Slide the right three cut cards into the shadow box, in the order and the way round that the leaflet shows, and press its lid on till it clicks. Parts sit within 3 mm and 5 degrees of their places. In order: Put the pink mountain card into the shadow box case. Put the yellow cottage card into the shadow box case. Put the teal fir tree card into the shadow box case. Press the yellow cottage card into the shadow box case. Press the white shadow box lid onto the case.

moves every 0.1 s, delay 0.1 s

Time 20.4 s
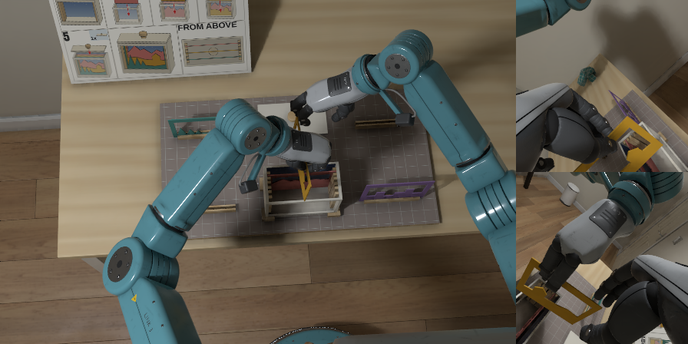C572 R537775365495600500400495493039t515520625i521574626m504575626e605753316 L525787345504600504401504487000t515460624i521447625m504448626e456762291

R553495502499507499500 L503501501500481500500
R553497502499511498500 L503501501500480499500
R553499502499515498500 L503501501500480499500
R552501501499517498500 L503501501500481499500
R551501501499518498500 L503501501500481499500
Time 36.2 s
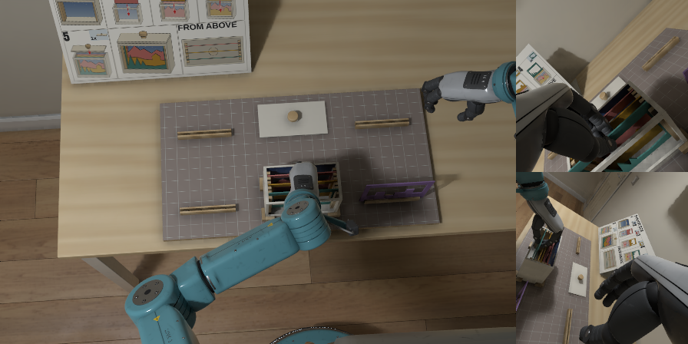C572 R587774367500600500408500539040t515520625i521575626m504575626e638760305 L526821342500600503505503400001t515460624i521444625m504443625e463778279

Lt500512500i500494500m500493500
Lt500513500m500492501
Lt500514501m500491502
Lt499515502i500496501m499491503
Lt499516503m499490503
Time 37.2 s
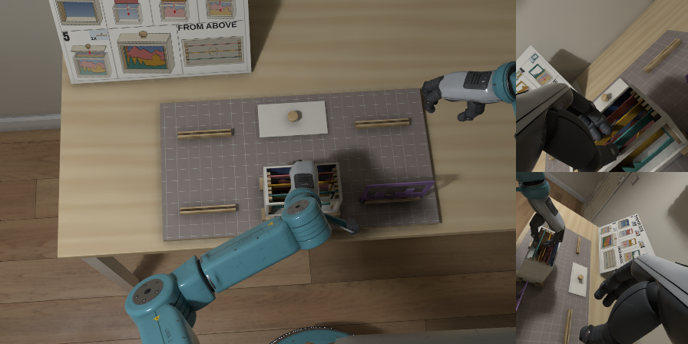C572 R587774367500600500408500539040t515520625i521575626m504575626e638760305 L526819343501600504505504400015t515467623i521438625m504436624e463778279

L499481500t500520503i500493501m500489503
L499475515t499522500i500488500m500489500
L499478535499500500500t500508499i500488500
L498487548t500498499i500493500m500498499
L497492553t500494499i500497500m500501499e516480525
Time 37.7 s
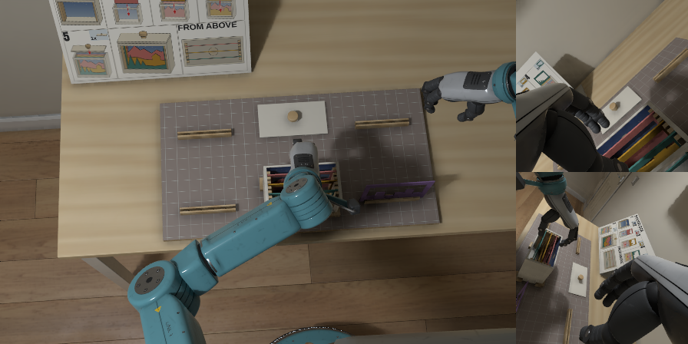C572 R587774367500600500408500539040t515520625i521575626m504575626e638760305 L525810352500600502505502400051t515489625i521425626m504422626e465774284

L497495553500499500500t500495499m500502499e519479525
L497496553500499500500
L498496553
L498496554500500500500
L498497547
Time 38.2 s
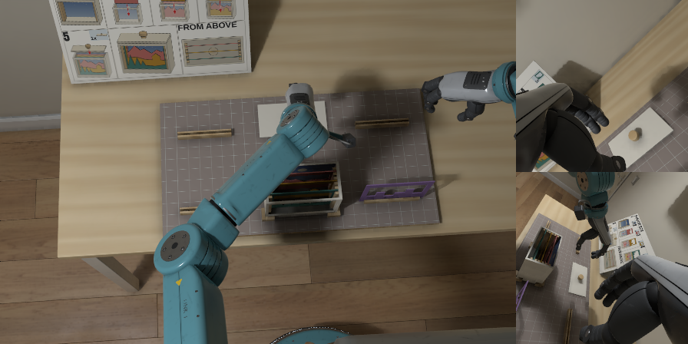C572 R587774367500600500408500539040t515520625i521575626m504575626e638760305 L524808380500600500506500400045t515483624i521423626m504423625e476763297

L499497536
L499498522501499500500e520479510
L499499509
hold
hold
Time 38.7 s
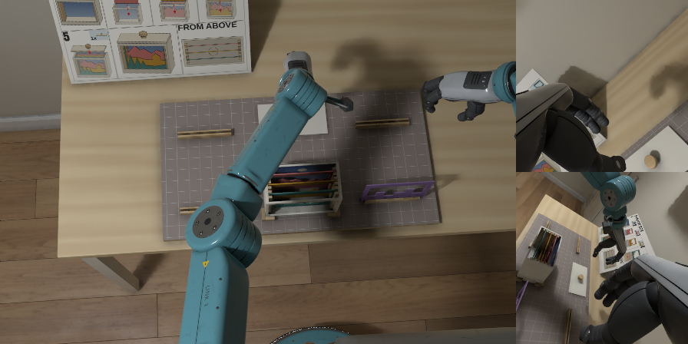C572 R587774367500600500408500539040t515520625i521575626m504575626e638760305 L523807393500600500507500400045t515483624i521423626m504423625e489752305

hold
R500503500 L500503500e501505499
R500509500e504506500 L500509500e503514499
R500517501e505514501 L500517500e503524499
R500523501e504520501 L500524501e503530499
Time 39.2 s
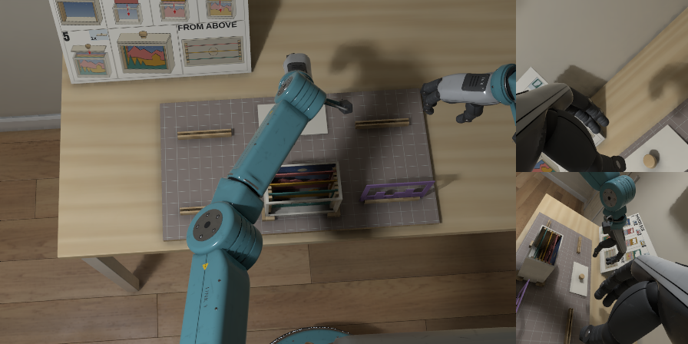C572 R587778367500600500408500539040t515520625i521575626m504575626e640763305 L523811393500600500507500400045t515483624i521423626m504423625e490757304

R500526500e503524501 L500527501e504531499
R500524500e503522501 L500524500e502529499
R500521500e502520502 L500521499e500527500
R500518500e502519503 L500518500e499525501
R500518500e502520503 L500519500e500526501
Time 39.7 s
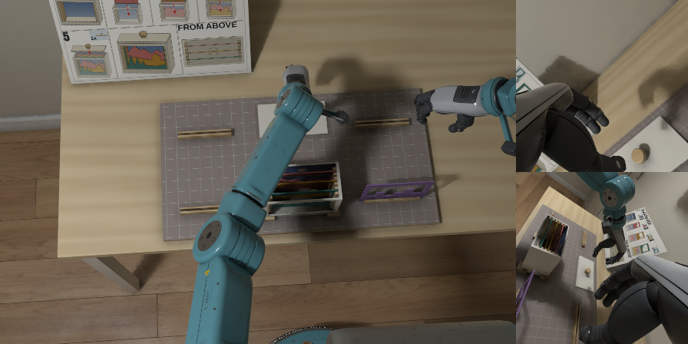C572 R587789367500600500408500539040t515520625i521575626m504575626e641772305 L523823393500600500507500400045t515483624i521423626m504423625e491770303

R500518500e503520503 L500519500499500500500e500527501
R500521500e503521503 L500521500e501529501
R500521500e503522503 L500521500e500530500
R500521500e503521503 L500520500e501531500
R500518500e504520504 L500517500e501531500
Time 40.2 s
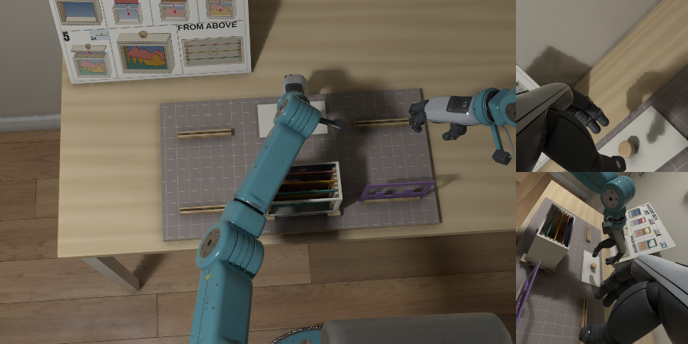C572 R587801367500600500408500539040t515520625i521575626m504575626e643786307 L523834393500600499507499400045t515483624i521423626m504423625e491788304

R500512499e504516505 L500511500501500500500e501528500
Le503516499
hold
hold
hold
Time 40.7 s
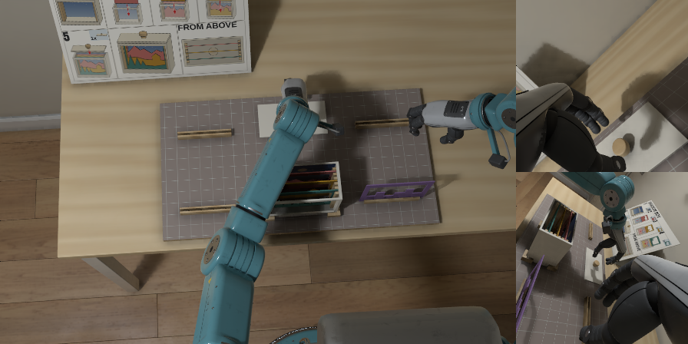C572 R587804367500600500408500539040t515520625i521575626m504575626e644790308 L523837393500600500507500400045t515483624i521423626m504423625e492795303

hold
L500511501500500501500t500498500i500503500m500503500
R500500500 L500521501i500502500m500501500e498499502
L500523501t500493499i500505499m500502499e495498503
L499518501t500501500i500501500m501500500e495497502
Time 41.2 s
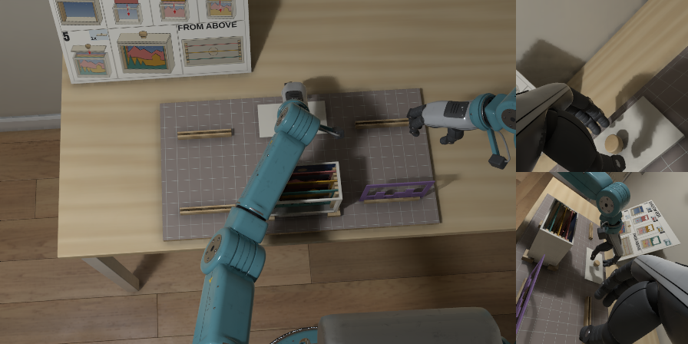C572 R587804367500600500408500539040t515520625i521575626m504575626e644790308 L523843393499600500507500400041t515481624i521426626m504425625e492795304

L500510500t500496500i500504499m500502500
L500503500t500501501i500499500m500501501
Lt500497500i500502500m500501500
Lt500499500m500502500
Lt500496500i500504500m500505500
Lt500496500i500504500
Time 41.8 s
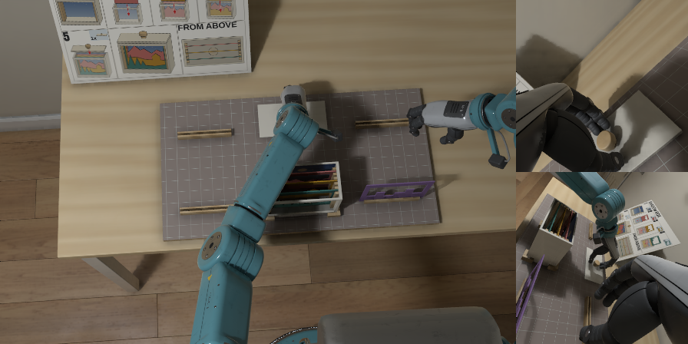C572 R587804367500600500408500539040t515520625i521575626m504575626e644790308 L523846393499600500507500400034t515478624i521429625m504428625e491794304

Lt500496500i500504500m500505500
Lt500496500i500504500m500505500
Li500504500m500505500
Lt500496500i500504500m500505500
Lt499496500i500504500m500505500
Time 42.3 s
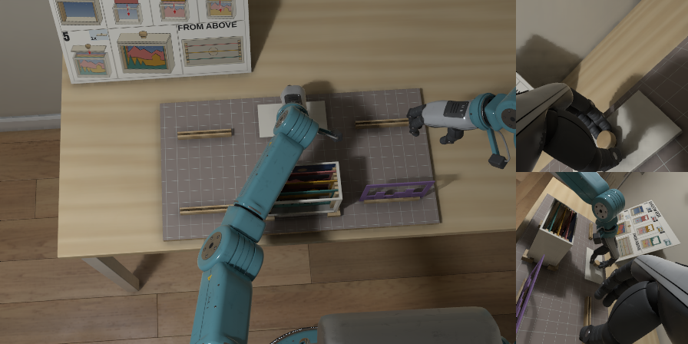C572 R587804367500600500408500539040t515520625i521575626m504575626e644790308 L523846393499600500507500400021t516472624i521436625m504436625e491794304

Lt499496500i501500500m500505500
Lt500497499i500502499m500501499
Lt501491497i500506498m500502498
Lt501490497i499507498m500503498
hold
Lt501490497i499507498m500504498
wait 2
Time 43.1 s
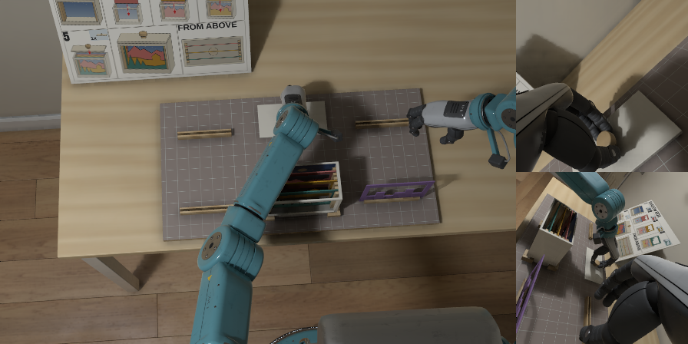C572 R587804367500600500408500539040t515520625i521575626m504575626e644790308 L523846393499600500507500400017t515470624i521438625m504438625e491794304

L500488498e491497503
L500474496e485495504
L500460492500501500500t501489497m501504499
L501453488t501488497i500508498
L501450484t501486496i500509497m500505498
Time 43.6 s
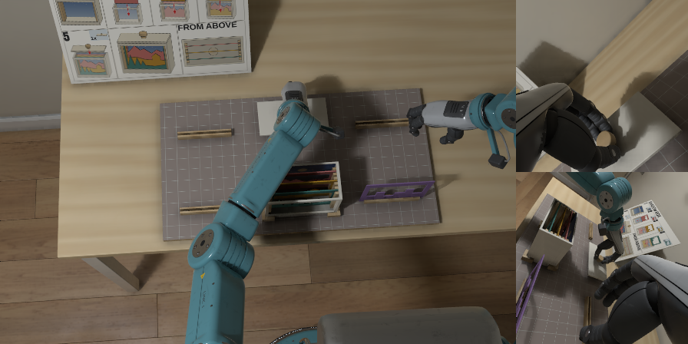C572 R587804367500600500408500539040t515520625i521575626m504575626e644790308 L523836391500600500506500400017t516470624i521438625m504438625e486793305

L501452480
L502458470
L502467461e482501497
L503481453e473500496
L503493449e468497496
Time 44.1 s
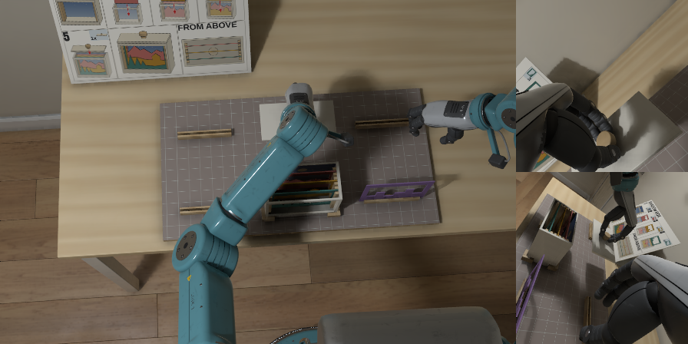C572 R587804367500600500408500539040t515520625i521575626m504575626e644790308 L524812375500600501506501400016t515469624i521438625m504438625e475793304

L503501447e473501493
L503503448e483507490
L503504455e491510490
L502504467
L501502483
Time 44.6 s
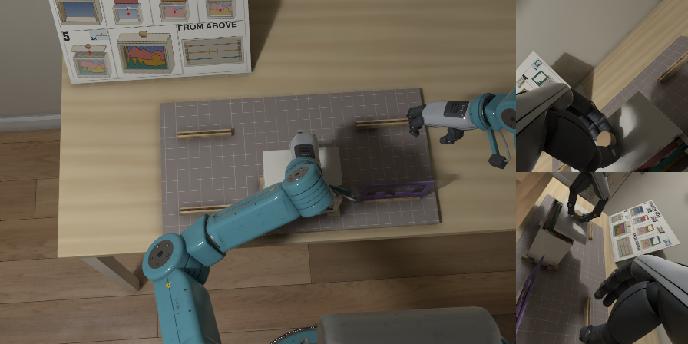C572 R587804367500600500408500539040t515520625i521575626m504575626e644790308 L526813351500600501506501400016t515469624i521439625m503438625e466795300

L500501494
hold
hold
L501504500500500499500
L501508500501501497500
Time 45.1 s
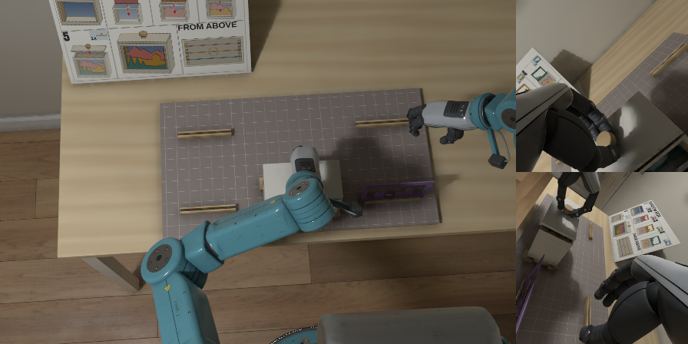C572 R587804367500600500408500539040t515520625i521575626m504575626e644790308 L526814347500600500506500400016t515469624i521438625m503438625e466797298

L500510500
L499508500
L500507500
L500508499
L500511499
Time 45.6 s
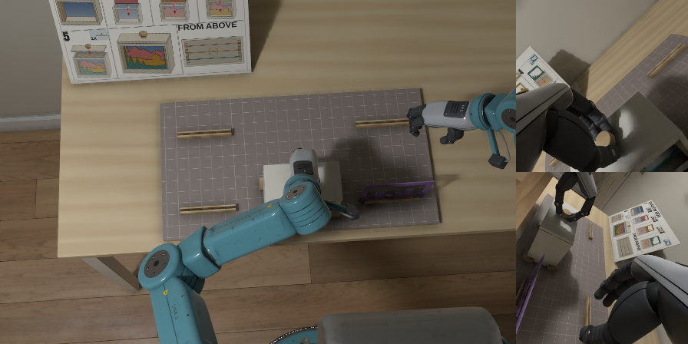C572 R587804367500600500408500539040t515520625i521575626m504575626e644790308 L526817347502600502505501400016t515469624i521439625m503438625e464799296

L500512499
hold
hold
L499507500
L499502500
L499498499
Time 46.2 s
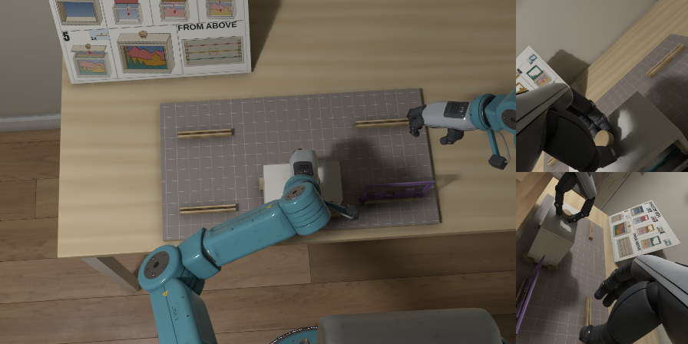C572 R587804367500600500408500539040t515520625i521575626m504575626e644790308 L526817347503600501505501400016t515469623i522438625m503438625e464799296

L499495499
L500495500
L501496500
hold
L500498500
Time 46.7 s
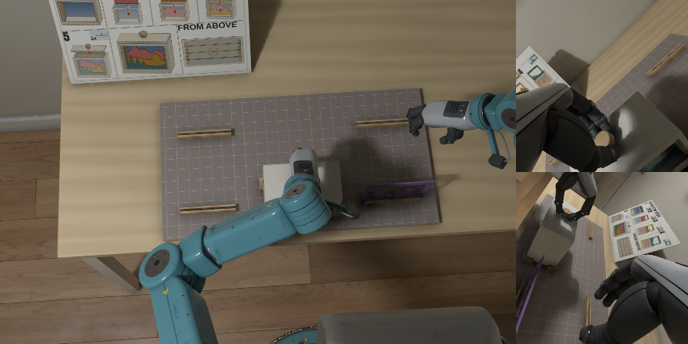C572 R587804367500600500408500539040t515520625i521575626m504575626e644790308 L526816347502600501505501400016t515469624i522438625m503438625e465799297

hold
L500501500
L500504500t501490497i499507498m501504499
L500504500t500496499i500502499m500501499
Lt500501500i500499500m500499500
Lt500501500i500499500m500499500
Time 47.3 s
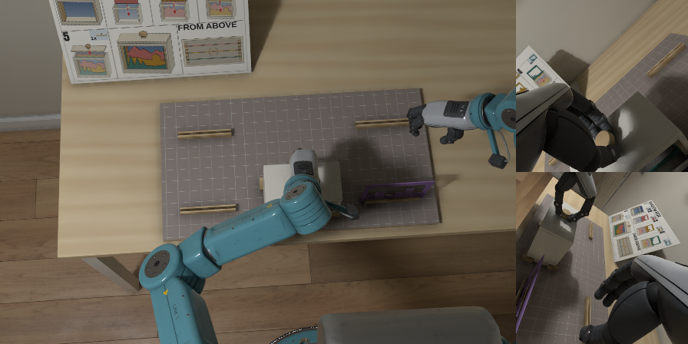C572 R587804367500600500408500539040t515520625i521575626m504575626e644790308 L526817347502600501505501400017t515469624i522438625m504437625e464799296

Lt500502500i500498500m500498500
Lt500502500i500498500m500498500
Lt500506500i500494500m500494500
Lt500508500i500492500m500492500
hold
Lm501497500
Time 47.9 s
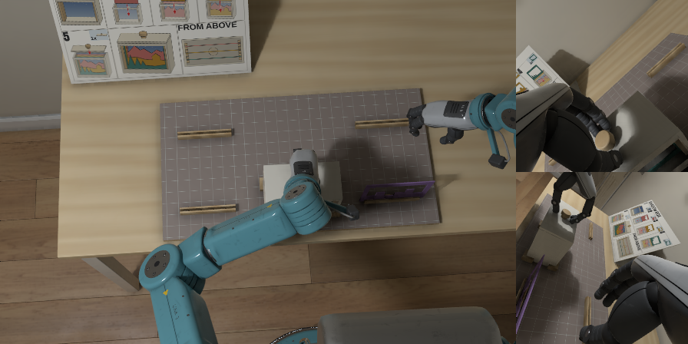C572 R587804367500600500408500539040t515520625i521575626m504575626e644790308 L526817347502600501505501400035t515478624i522428625m503428625e464799296

L500498500t500502500i499497500m501498500
L499487500t500507500i499493500m500493500
L497474500t500513500i500488500m500488500
L486467499t500515500i500486500m500486500
L473466499e479477507
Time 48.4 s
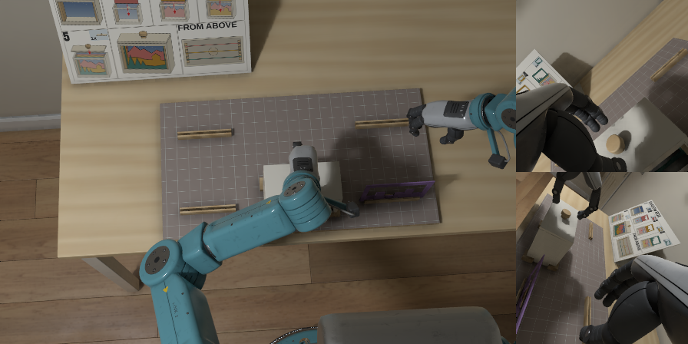C572 R587804367500600500408500539040t515520625i521575626m504575626e644790308 L525810347502600501505501400055t515488624i521418625m504418625e465797298

L463469498500499501500e462467505
L458473498499499501500e454460500
L457475498499499501500e453458493
L459475498499499501500e456458488
L466480498e466466486
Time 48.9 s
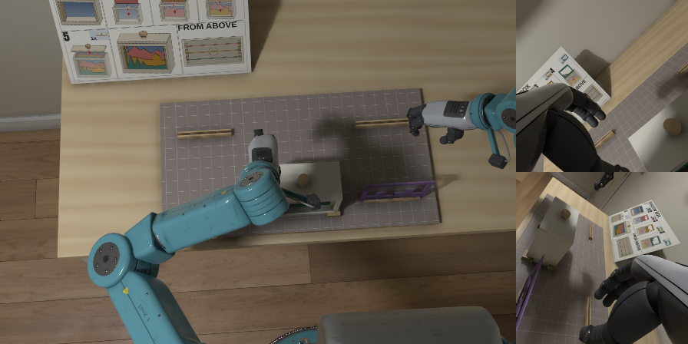C572 R587804367500600500408500539040t515520625i521575626m504575626e644790308 L502793346500600501507501400070t515496624i521411625m504411625e441776297

L474485498e478479488
L486492499
hold
hold
hold
